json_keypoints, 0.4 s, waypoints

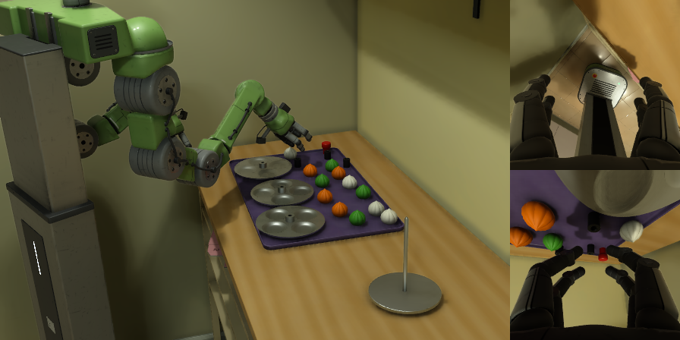R 663 -41 936, 68 -5 -73, 7 100 0, 33, tips 18 -25 147, 18 24 147, -18 24 147, -18 -25 147. L 344 194 901, 0 0 -100, 31 -95 0, 126, tips 18 74 147, 18 -74 147, -18 -74 147, -18 74 147. Base. Camera -632 -1531 1663, 55 74 -38, 78 -62 -6
{"right": {"points": [581.3, -35.8, 1023.8, 660.8, -67.9, 935.7, 664.5, -14.8, 935.8], "thumb": [18.4, -24.8, 146.6], "index": [18.4, 24.4, 146.8], "middle": [-18.4, 24.4, 146.8], "ring": [-18.4, -24.5, 146.5]}, "left": {"points": [344.8, 193.8, 1021.3, 366.7, 124.2, 901.3, 322.1, 263.3, 901.4], "thumb": [18.4, 74.0, 146.6], "index": [18.4, -74.1, 146.5], "middle": [-18.4, -74.1, 146.5], "ring": [-18.4, 74.1, 146.5]}, "base": [0.0, 0.0, 0.000]}

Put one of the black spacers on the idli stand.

{"right": {"points": [581.2, -35.8, 973.2, 661.4, -68.2, 885.9, 665.1, -14.8, 885.8], "index": [18.4, 24.8, 146.9], "middle": [-18.4, 24.8, 146.9], "ring": [-18.4, -24.8, 146.9]}, "left": {"points": [344.5, 193.7, 1021.3, 366.4, 124.2, 901.2, 321.8, 263.3, 901.3]}}
